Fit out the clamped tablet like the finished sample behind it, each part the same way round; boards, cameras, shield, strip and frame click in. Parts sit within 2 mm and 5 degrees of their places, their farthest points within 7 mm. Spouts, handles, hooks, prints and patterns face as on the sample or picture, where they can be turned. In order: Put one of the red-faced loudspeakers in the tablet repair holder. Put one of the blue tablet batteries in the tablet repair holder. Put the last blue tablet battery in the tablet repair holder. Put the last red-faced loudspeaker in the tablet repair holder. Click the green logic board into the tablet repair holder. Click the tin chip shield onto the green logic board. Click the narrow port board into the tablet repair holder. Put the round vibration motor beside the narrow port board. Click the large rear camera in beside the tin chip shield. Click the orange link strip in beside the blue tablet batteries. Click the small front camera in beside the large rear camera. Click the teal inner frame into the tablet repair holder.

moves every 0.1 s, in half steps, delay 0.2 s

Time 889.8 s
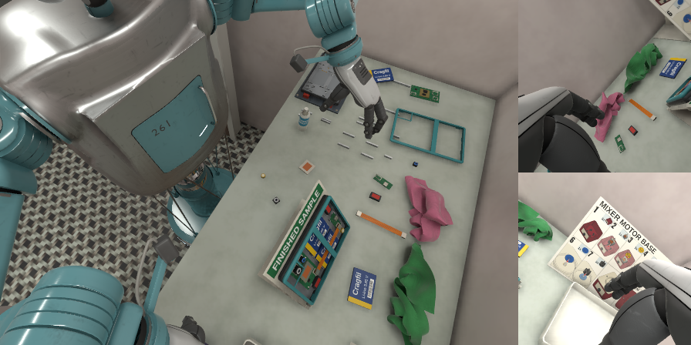C565 R485606229500600500579500439096t515488623i521606624m504606625e402591227 L547613335500600500421500561096t515512623i521394624m504394625e545589417

hold
R500502500
R498506503502498501500
R497514508502494504500
R495522514504490505500e500518503
R490532520507486508500e498532506
R487542525507482510500e497534508
R483548530509478512500e493536510
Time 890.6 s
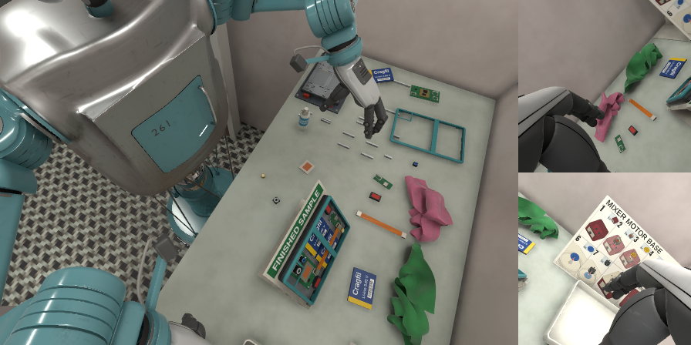C565 R484608231498600501581503442096t515488623i521606624m504606625e402593227 L547613335500600500421500561096t515512623i521394624m504394625e545589417

R479554534512474511500e492544511
R474560538515472514500e486550515
R469562542516470512500e484554518
R464562545516466512500e478556523
R457566548517466510500e474558528
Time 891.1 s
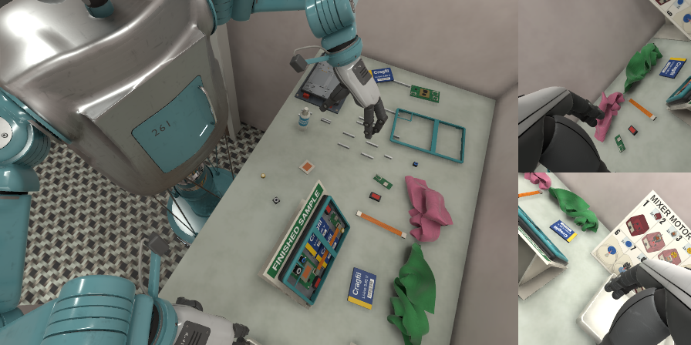C565 R478622239486599509591516461096t515488623i521606624m504606625e400604230 L547613335500600500421500561096t515512623i521394624m504394625e545590417

R451564549518466509500e467558531
R446564549521464508500e462556534
R441560549521464506500e457554541
R437556551522466504500e452550544
R433552550520468503500e450546547
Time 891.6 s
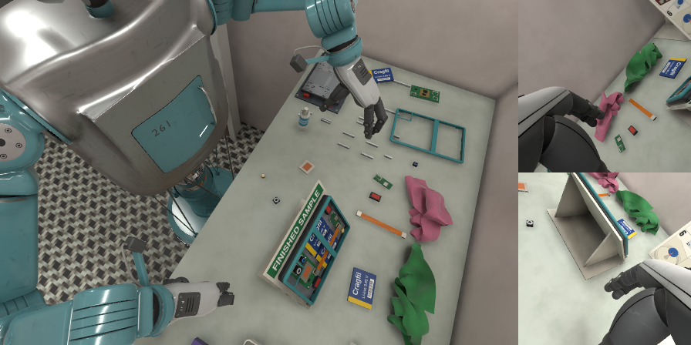C565 R466639252473595519596528495096t515488623i521606624m504606625e392619237 L547613335500600500421500561096t515512623i521394624m504394625e545590417

R433546547520470500500e446540549
R429542545520472500500e443532550
R429536545520472497500e442524551
R429530542520474497500e442518551
R430526540517478498500e443512550
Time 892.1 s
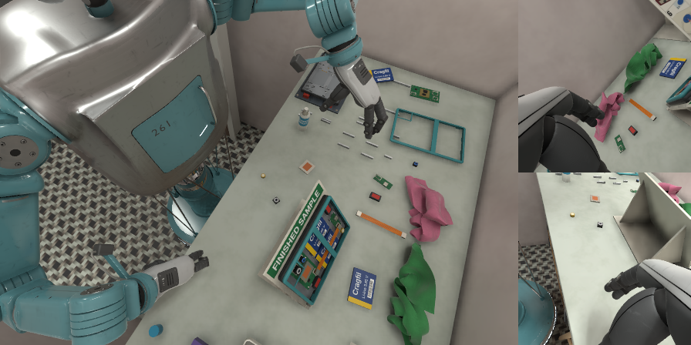C565 R448652265466590527592526528096t515488623i521606624m504606625e377631250 L547613335500600500421500561096t515512623i521394624m504394625e545589417

R434522536515482496500e445506547
R438518533514484495500e448500546
R443512530512484497500e453494540
R448508526511486496500e459490535
R453506523510488497500
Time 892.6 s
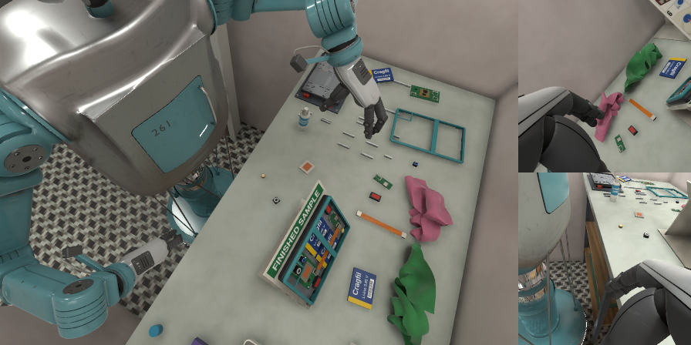C565 R429658276464587534586516549096t515488623i521606624m504606625e362633264 L547613335500600500421500561096t515512623i521394624m504394625e545589417

R460504520507492498500
R468504516505494496500
R476502512504494498500
R484500508503496500500
R492500504502498501500
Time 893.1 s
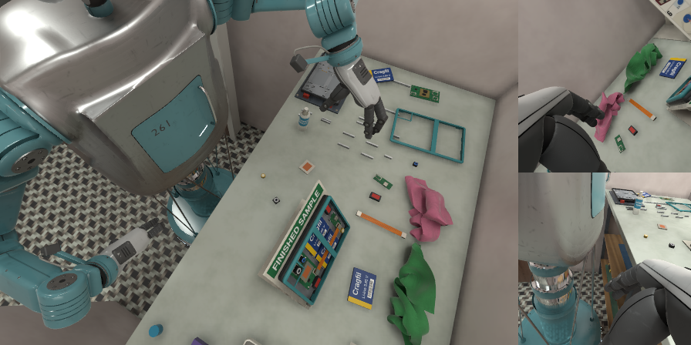C565 R418660281464586537581510557096t515488623i521606624m504606625e352631272 L547613335500600500421500561096t515512623i521394624m504394625e545589417

hold
hold
hold
R501502498
R501510498498504503500
R501524498494512508500
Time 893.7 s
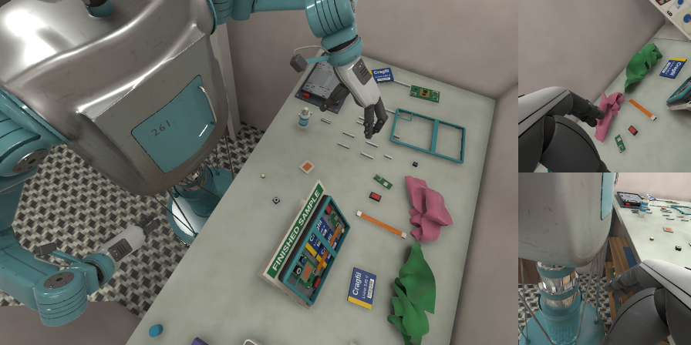C565 R415660283463585537580508560096t515488623i521606624m504606625e351630273 L547613335500600500421500561096t515512623i521394624m504394625e545589417

R501538498492520511500e497510525
R500552497486526515500e497514535
R497564498483530520500e496514542
R494572498481534523500e495514546
R488578499477536525500e495514554
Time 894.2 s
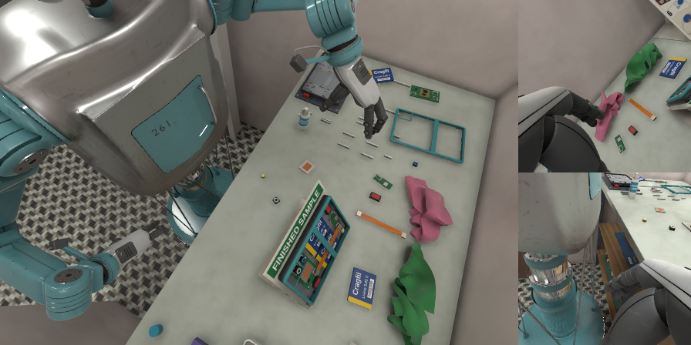C565 R415668282461584537586518548096t515488623i521606624m504606625e350632278 L547613335500600500421500561096t515512623i521394624m504394625e545589417

R483582500474538525500e494512558
R476582502470540527500e493508562
R470578503470538527500e496506566
R468570503468534526500e497502568
R465562504467530525500e498500566
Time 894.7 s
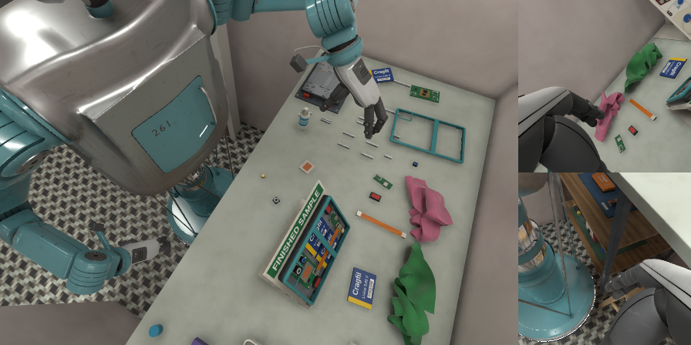C565 R411688282454582534588546510096t515488623i521606624m504606625e349635292 L547613335500600500421500561096t515512623i521394624m504394625e546590417

R464554505466526522500e498498563
R465542507468524519500e499496559
R468532506472518517500e501494553
R474524505478514513500
R478518506480510510500
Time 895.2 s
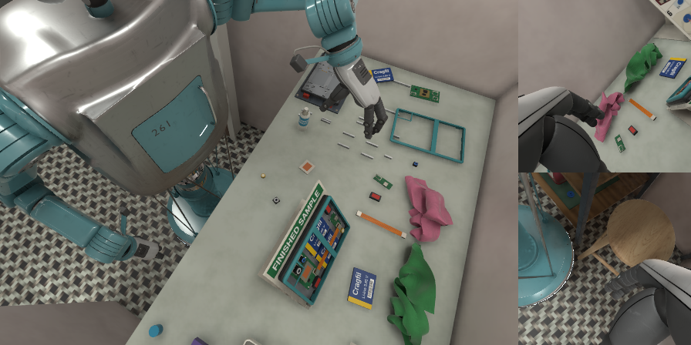C565 R402704283444579525574561472096t515488623i521606624m504606625e348635309 L547613335500600500421500561096t515512623i521394624m504394625e545590417

R485512504484506508500
R490506503489504504500
hold
hold
hold
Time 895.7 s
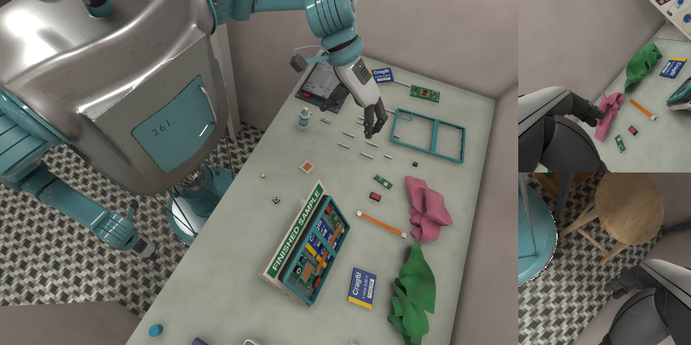C565 R397708284440578517566561456096t515488623i521606624m504606625e349634317 L547613335500600500421500561096t515512623i521394624m504394625e545589417

Lm500502500
Li498500500m500519499
Li496500500m500544485
Li495500500m501555462
Lm502542456
Li498500500m502519468
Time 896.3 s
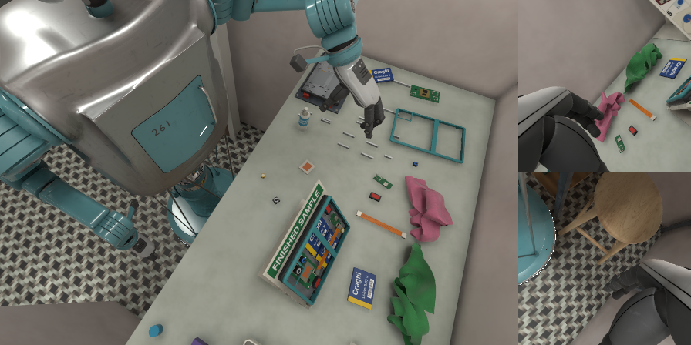C565 R396708284439578517566561455096t515488623i521606624m504606625e349634317 L547613335500600500421500561086t515512623i518395624m504427618e545589417

Lm501504486
Lm500501494
Li500501500m500500496
L508508509500502500500t500494501i500506501
L519520522500504500500t500489501i500511501m500500498
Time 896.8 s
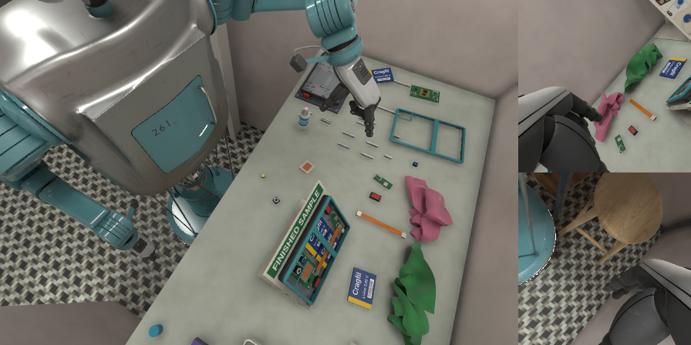C565 R396708284439578517566561455096t515488623i521606624m504606625e349634317 L547613335500600500421500561072t515512623i516395624m506456577e545589417

L536536539500506500500t500488501i500515498
L549550554498510499500t500489499i499514492
L557560565498510499500t500489493i500513485
L559562569498512499500t500488485i501511485
L562564568498512499500t500489484i501510490
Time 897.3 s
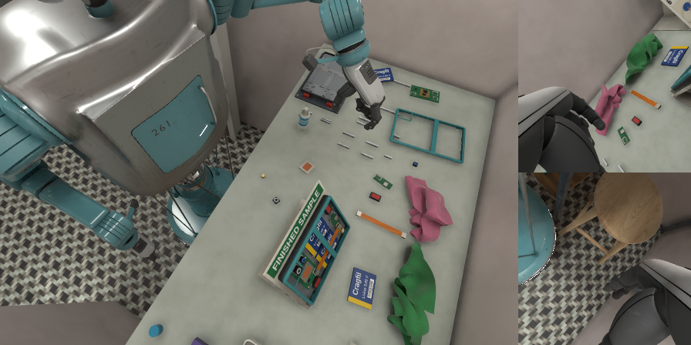C565 R396708284439578517566561455096t515488623i521606624m504606625e349634317 L556622344500600500425500566047t516497624i515415620m506456574e541590430

L562564568498512499500t500491488i500503496
L562564568500512500500i500503500
L563562566500512500500i500503500
L563562566498510499500t500498500i500501500
L560564567500510497500t501493499i501506498m500500498
